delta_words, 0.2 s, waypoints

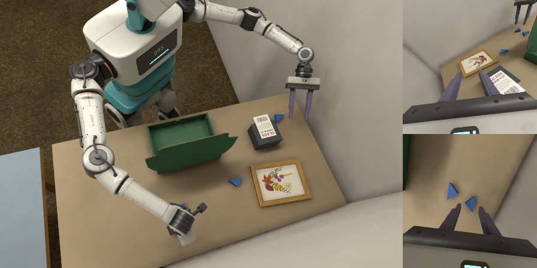R 19 1037 58, 0 100 0, 47 0 -88, 54. L 513 919 504, -2 53 -85, -98 15 11, 54. Base. Camera 1959, 9 91 40, 100 -10 0

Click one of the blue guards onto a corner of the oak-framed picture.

R right 0 L left 1 down 20 away 11 tipaway 11 cw 6 tipright 3 B500500500
